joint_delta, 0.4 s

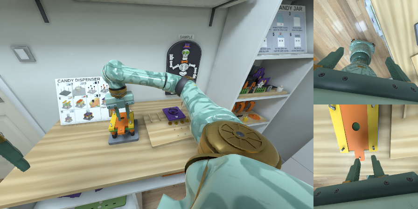R joints 100 63 -75 106 141 -130 129, 479 -337 165, 0 1 -100, -63 -78 0, 29. L joints 140 15 -100 98 161 -105 111, 412 18 285, 0 0 -100, 0 -100 0, 110. Torso joints 262. Base. Head -60 32. Camera 144 -78 479, 43 -73 -53, -86 -51 0

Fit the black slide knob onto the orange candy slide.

R411687563588476547192500 B500500500
